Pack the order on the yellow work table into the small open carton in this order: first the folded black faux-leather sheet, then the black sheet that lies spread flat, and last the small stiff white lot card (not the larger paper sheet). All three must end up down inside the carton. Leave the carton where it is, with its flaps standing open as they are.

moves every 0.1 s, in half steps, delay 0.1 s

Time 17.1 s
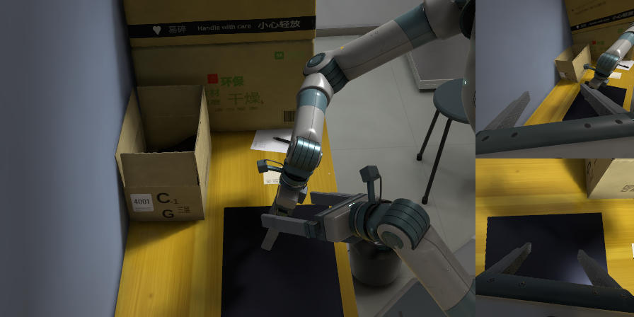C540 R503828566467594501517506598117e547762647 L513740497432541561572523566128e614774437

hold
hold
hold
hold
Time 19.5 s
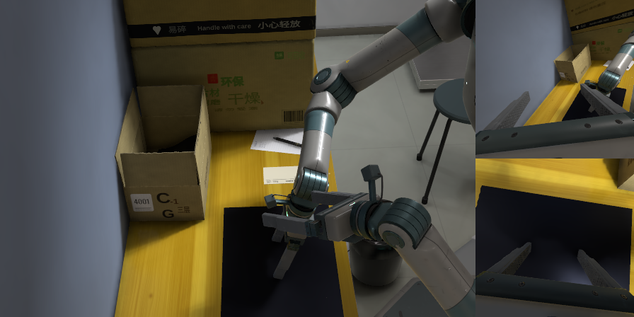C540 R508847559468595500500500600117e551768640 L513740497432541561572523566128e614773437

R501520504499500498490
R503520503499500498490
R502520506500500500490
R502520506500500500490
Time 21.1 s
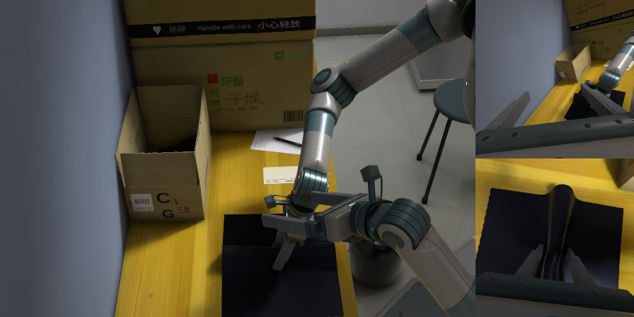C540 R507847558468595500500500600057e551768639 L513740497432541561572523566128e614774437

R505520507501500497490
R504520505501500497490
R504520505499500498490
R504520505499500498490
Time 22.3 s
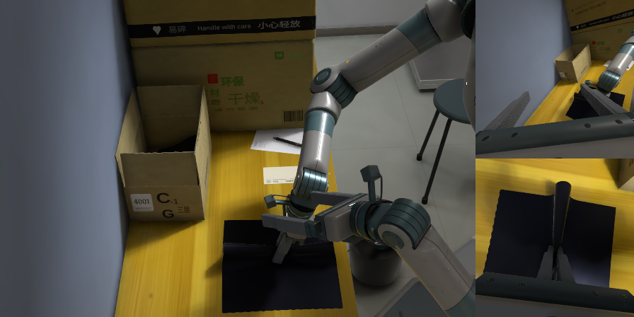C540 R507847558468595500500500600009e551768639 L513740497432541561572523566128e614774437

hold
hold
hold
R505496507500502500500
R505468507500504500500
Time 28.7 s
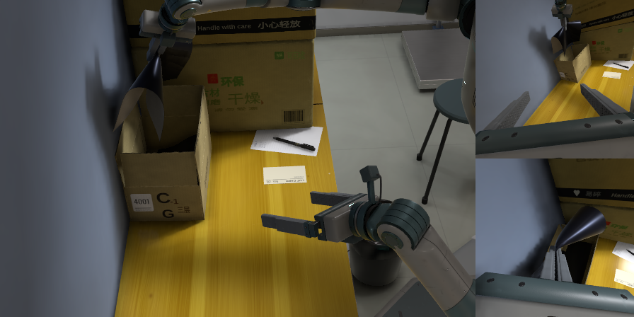C540 R431737638459581543591534522003e531700654 L513740497432541561572523566128e615774437

R508568499499480498500
R504584499497490499500
R496598500496498500500
R490606502494502500500
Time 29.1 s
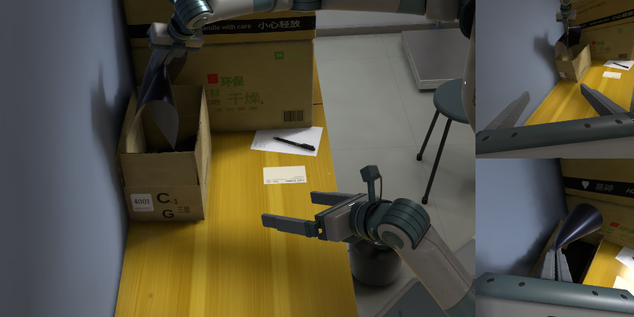C540 R433748637454581536587534536003e533708662 L513740497432541561572523566128e615774437

R483610505490504502500
R477612507488504503500
R470614510485506506500
R461616511483508507500
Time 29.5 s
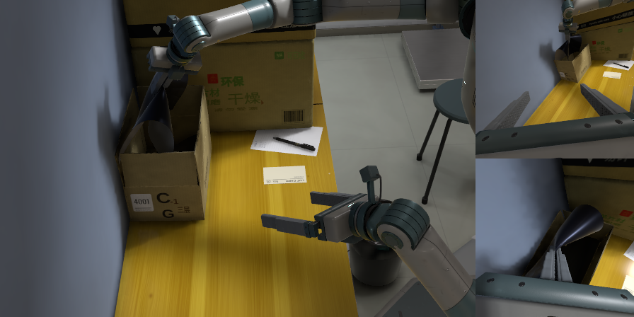C540 R430766638454582533588536533003e533717661 L513740497432541561572523566128e615774437

R458616513482508509500
R458612513482508514500
R459608510483508516500
R464604508483508517500
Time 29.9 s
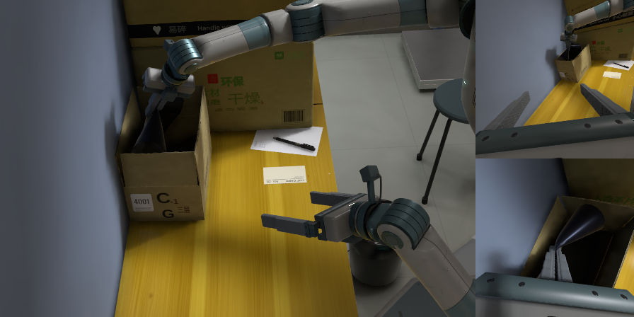C540 R423786639452583527587542525003e533726655 L513740497432541561572523566128e615774437

R491592504487506505500
R522578502489506489500
R556558499492506473500
R580542501493508462500
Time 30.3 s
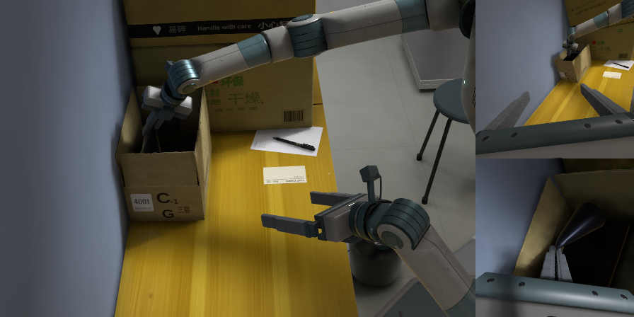C540 R419802640451584522587546518003e534733649 L513740497432541561572523566128e615774437

R592532500495508459500
R590526499497506460500
R566520499498504473500
R536510499499502486540
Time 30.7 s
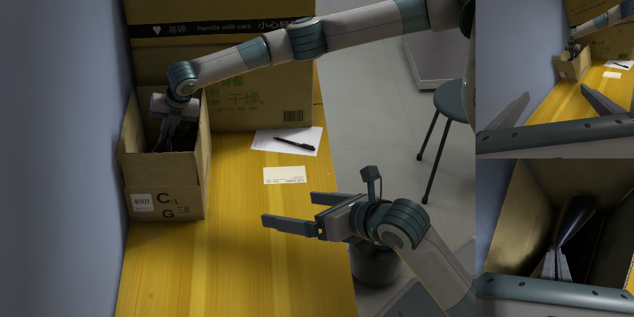C540 R432809640470593522595528513003e534734647 L513740497432541561572523566128e615774437

R507498502499502498540
R490488502498502507540
R484482502498500512535
R484482502500500511500
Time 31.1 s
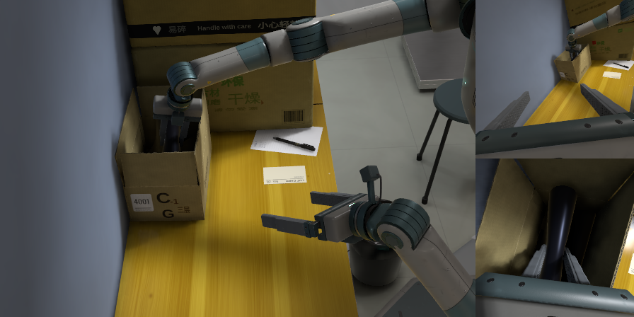C540 R435810640475594521597523511043e534733646 L513740497432541561572523566128e615774437

R491488504
hold
hold
hold
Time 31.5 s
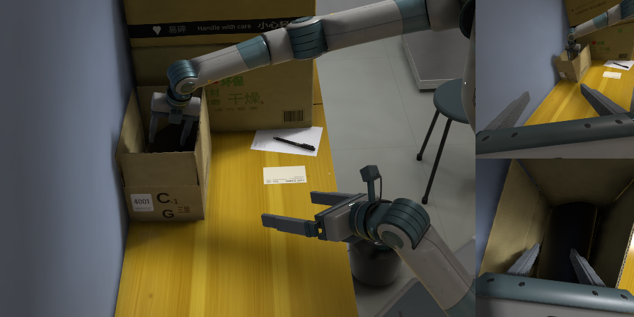C540 R432808640471593521596527511078e534733647 L513740497432541561572523566128e615774437

hold
hold
hold
hold
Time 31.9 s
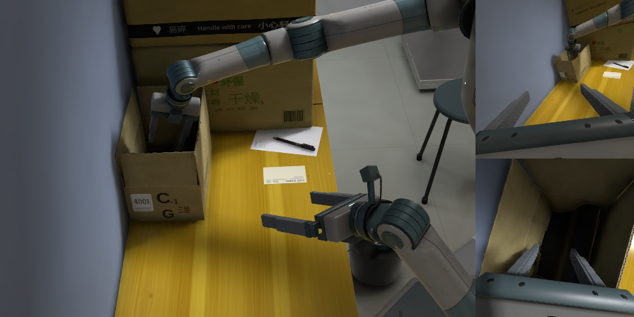C540 R432808640471593521596527511078e534733647 L513740497432541561572523566128e615774437

hold
R505496502
hold
hold
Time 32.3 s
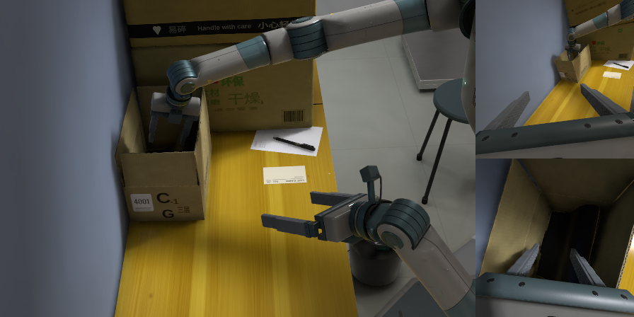C540 R432808640471593521596527511078e534733647 L513740497432541561572523566128e615774437

hold
R510452503498500501493
R516406502498500501484
R525368503498496501500
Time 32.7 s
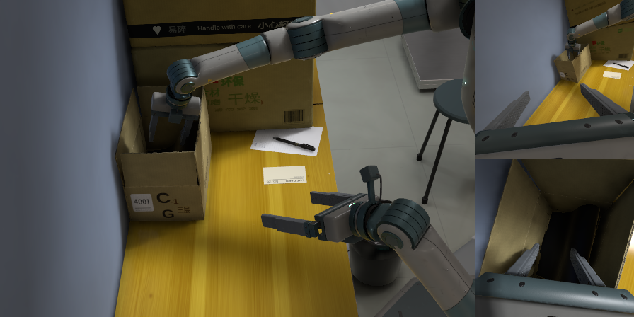C540 R433807640471593521596527511072e534733649 L513740497432541561572523566128e615774437

R535360501498492501491
R551370488497486497500
R565386474493478492495
R581424455489470483500
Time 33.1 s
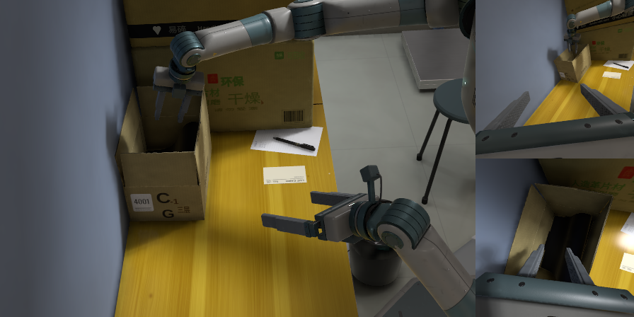C540 R437786639469593519595528514053e535726663 L513740497432541561572523565128e615774437

R587458444485464478496
R594488433485460474500
R595506430484460472494
R600520426486458471500
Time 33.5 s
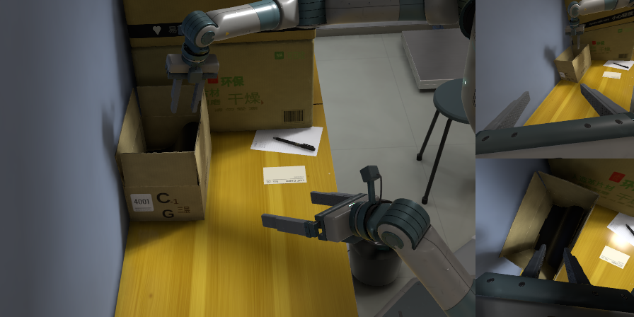C540 R450776631476597508593521530044e537724671 L513740497432541561572523566128e615774437

R602536425487458473494
R602556425491460478500
R599574429492462486493
R592590433495466493500
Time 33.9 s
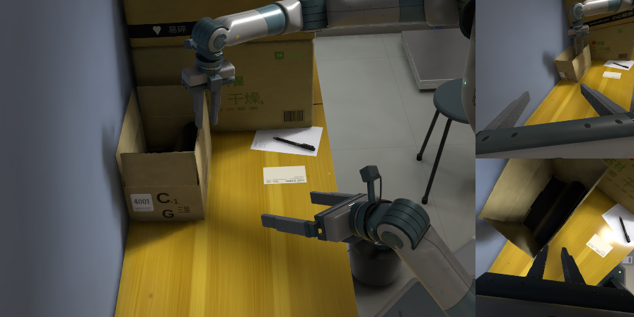C540 R466781618489599498586510550032e539729672 L513740497432541561572523566128e615774437

R584602441496470500494
R576610446496474506500
R570618453496476510494
R565622459495478515500
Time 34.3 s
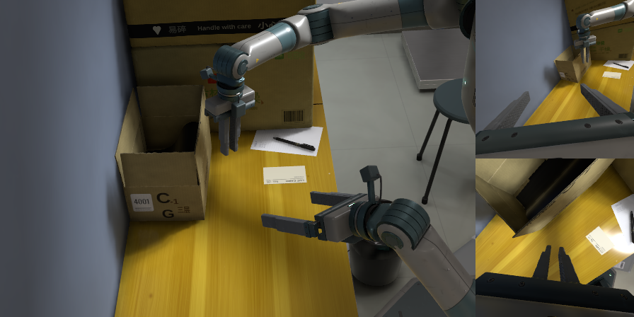C540 R480798608492599494575510565020e543740674 L513740497432541561572523566128e615774437

R564624466494478517495
R565624480495476519500
R568620499494474522500
R573610527493470524500
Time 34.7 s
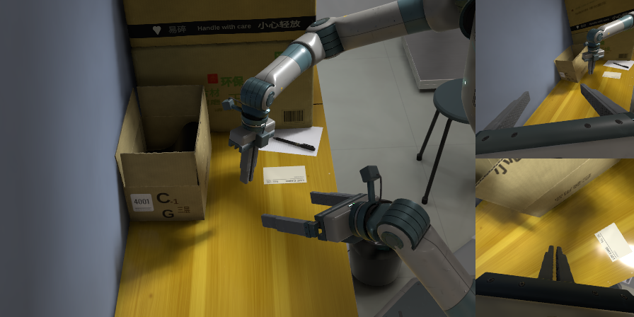C540 R490818602483598490565518574007e551753678 L513740497432541561572523566128e615774437

R574594557491466527493
R573572585491464527500
R568550606491462525500
R563528621492464523500
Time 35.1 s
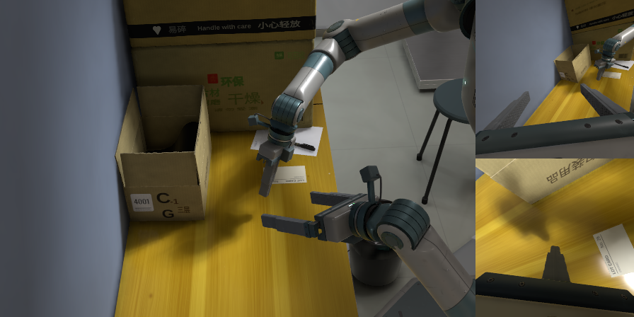C540 R502835609472594482547530583000e566762692 L513740497432541561572523565128e615774437

R555512629491466521500
R549498633492468518500e601436619
R542490627493472516500e591426604
R531490593494480511500e562442570
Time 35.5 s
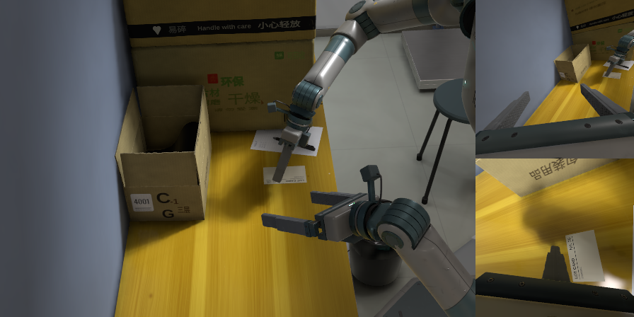C540 R511839629465589472525538589000e584756714 L513740497432541561572523566128e615774437

Re534466536
R507496517499496503500
hold
hold
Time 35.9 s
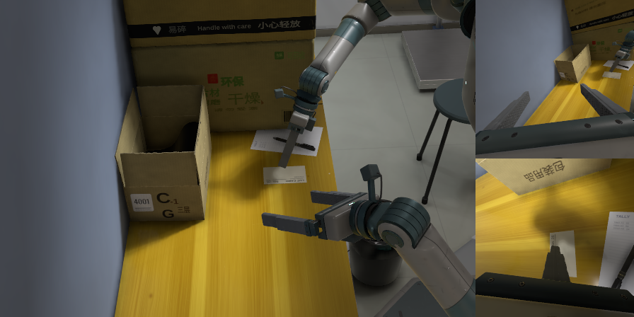C540 R515838641463587466515541590000e592749723 L513740497432541561572523566128e614774437

hold
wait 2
R499500498
hold
hold
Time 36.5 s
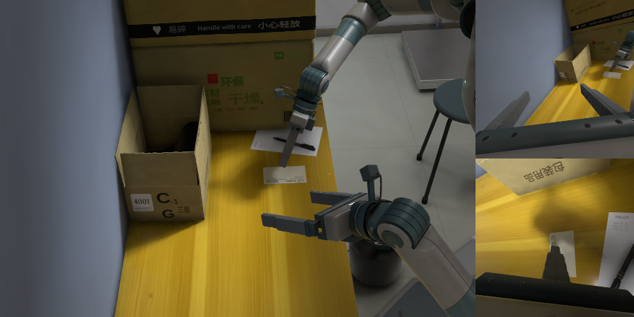C540 R515837641463587467515541590000e592749723 L513740497432541561572523566128e614774437

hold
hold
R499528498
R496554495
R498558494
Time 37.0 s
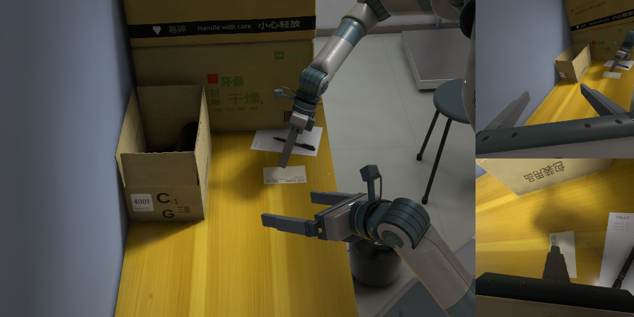C540 R514838641463587467515541590000e592750722 L513740497432541561572523566128e615774437

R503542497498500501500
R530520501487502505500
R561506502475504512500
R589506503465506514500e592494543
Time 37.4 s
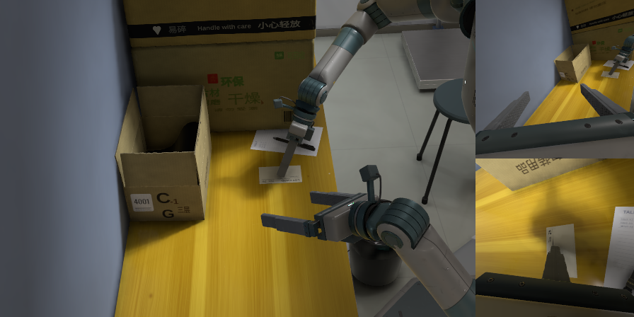C540 R514846640462586465515543589000e593754720 L513740497432541561572523566128e614773437

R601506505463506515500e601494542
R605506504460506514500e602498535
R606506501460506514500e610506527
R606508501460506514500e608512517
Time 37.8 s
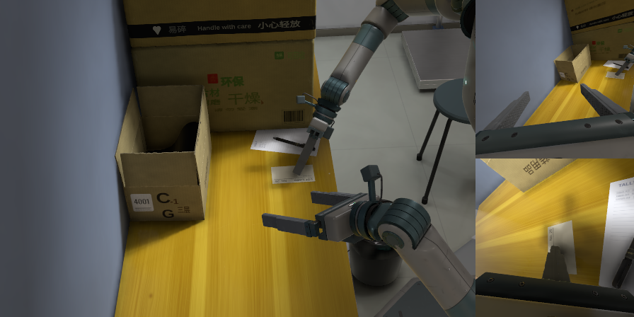C540 R527845641453573450513561578000e609753727 L513740497432541561572523566128e615774437

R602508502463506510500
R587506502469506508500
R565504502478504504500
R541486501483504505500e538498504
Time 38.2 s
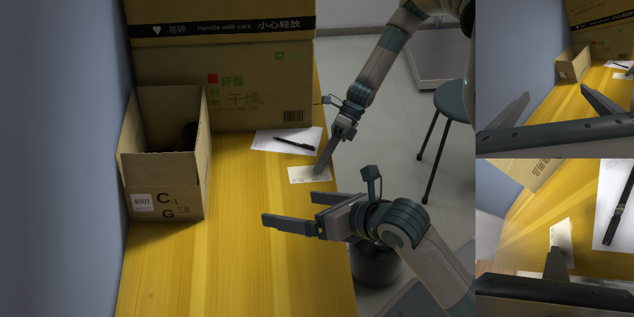C540 R541845641447558439510576564000e626755730 L513740497432541561572523565128e614774437

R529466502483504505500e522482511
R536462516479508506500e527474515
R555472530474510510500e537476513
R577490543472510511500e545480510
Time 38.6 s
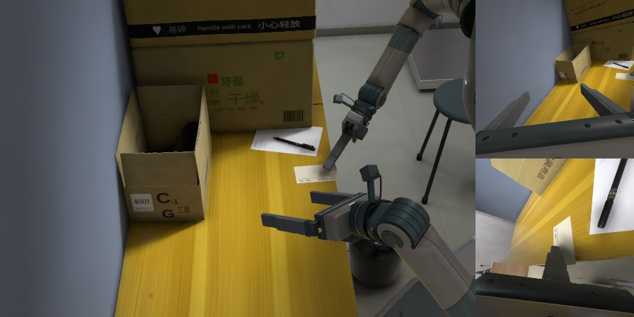C540 R548841642442547433509585553000e633753731 L513740497432541561572523565128e614774437

R588500547470510512500
R591506550470512512500
R588508549470512510500
R571516543467510509500
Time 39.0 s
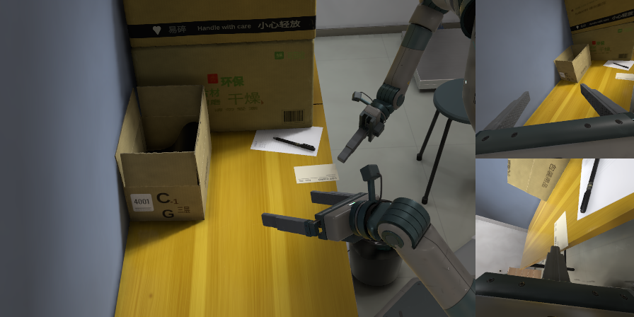C540 R561841649436533431507592538000e640751732 L513740497432541561572523566128e614774437

R550522534465504510540
R529520519473502507540
R514510507484500504539
R505502502
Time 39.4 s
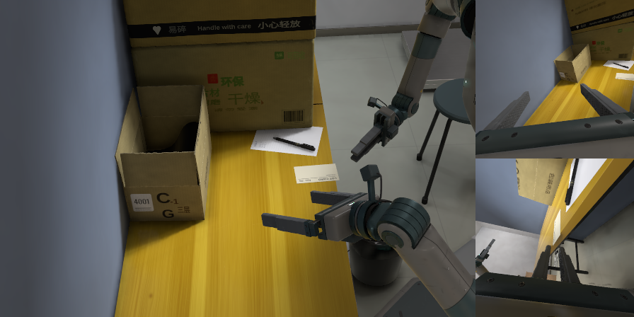C540 R570843655432518429504598521021e643757729 L513740497432541561572523566128e614774437

R503500501498500501500
hold
R502500499
hold
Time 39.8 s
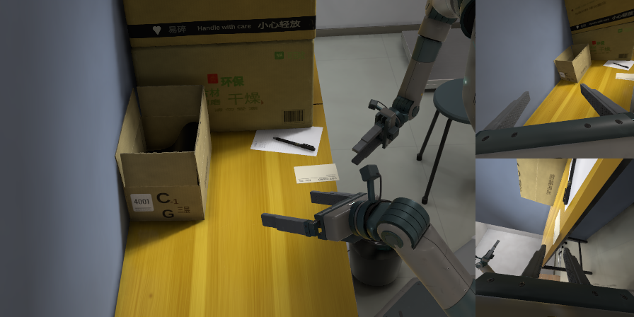C540 R571844656432514428503599517044e644758728 L513740497432541561572523566128e614774437

hold
R502498499
R499496498502500499477
R476484488512496497500
R447468476525492492483
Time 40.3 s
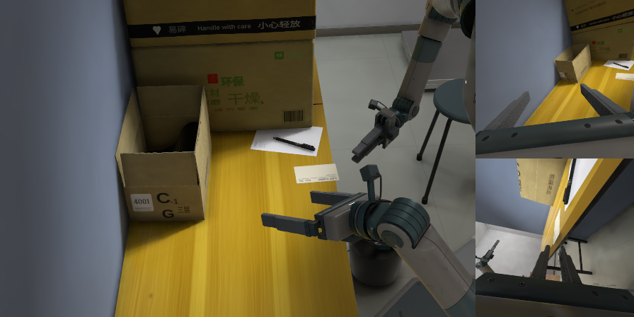C540 R571844656432515428503598517021e644758728 L513740497432541561572523566128e614774437

R424458466535490490500
R414458461539490489495
R413470459541488488500
R411484460542488487500
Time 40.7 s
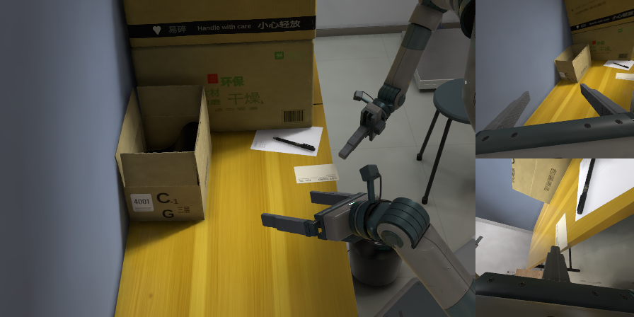C540 R560839651436529429506594533000e639750733 L513740497432541560572523566128e614774437

R410498463542488487500
R411508464540490486500
R428526470532492489500
R449542479522494491500
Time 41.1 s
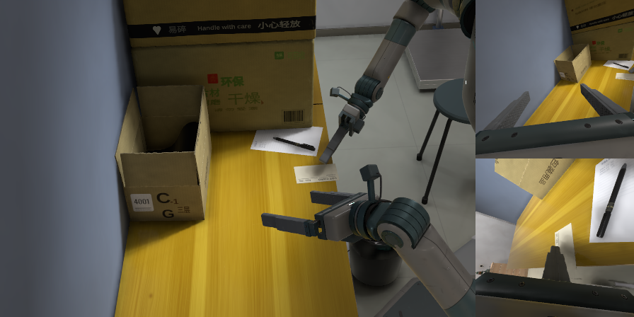C540 R545838644443549434509583555000e630749733 L513740497432541560572523566128e614774437

R474544489513498495500
R490534496
R501518497
R507508502
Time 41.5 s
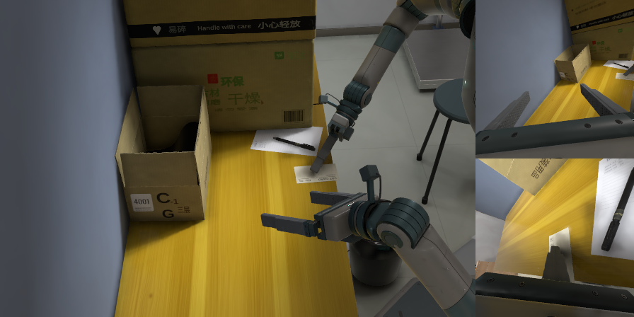C540 R538845642446558438511577563000e623754730 L513740497432541560572523566128e614774437

R520506501502500499500
R533506502
R548506500
R552506501
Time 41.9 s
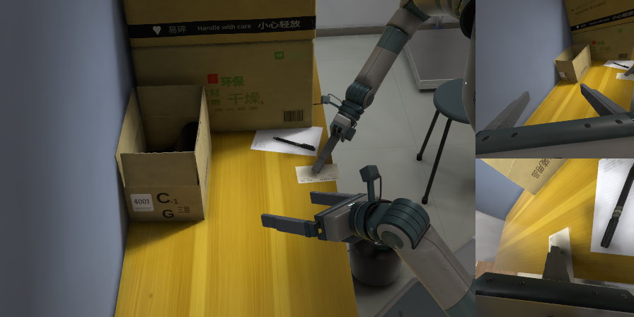C540 R540845642446557439510577563000e625755730 L513740497432541561572523566128e614774437

R543506500
hold
hold
hold
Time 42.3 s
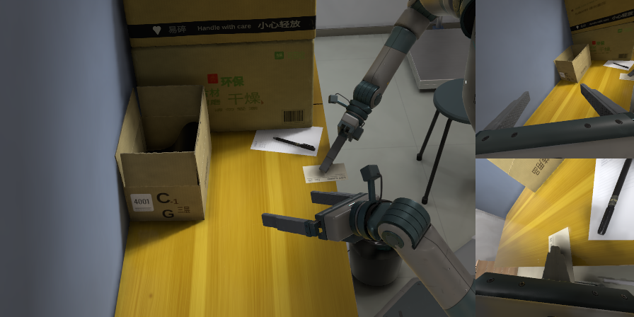C540 R545845642446557439510577563000e631755730 L513740497432541561572523566128e614774437

hold
hold
R513482499492502501500
R519462503483504505500
R537460518474508510500
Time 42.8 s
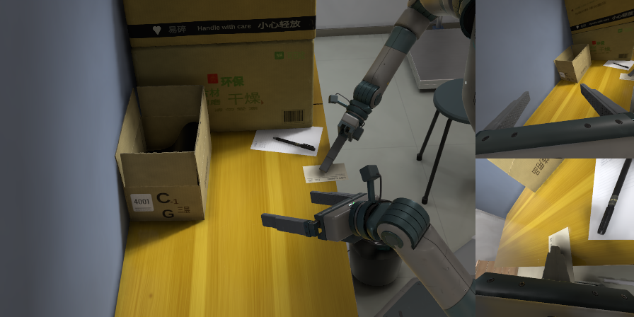C540 R546845642445557438511578562000e632755730 L513740497432541561572523566128e614774437

R560474532468510513500
R580494544467510513500
R589502551465512514500
R592504554465512514500
